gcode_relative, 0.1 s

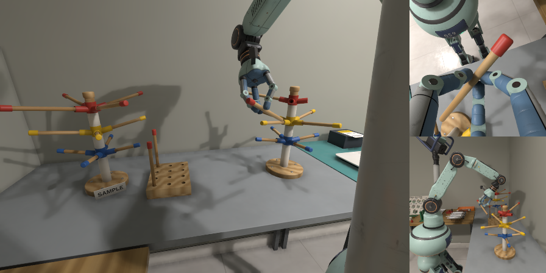R 346 91 308, -62 3 -79, 62 63 -46, 10, tips 0 -16 147, 8 8 147, -9 7 147. Base. Camera -135 335 401, 93 -16 -33, -18 -98 -2

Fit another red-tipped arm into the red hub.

G91 G1 X3.9 Y-18.2 Z7.7 A-3.8 B-1.5 C4.5 S0.0
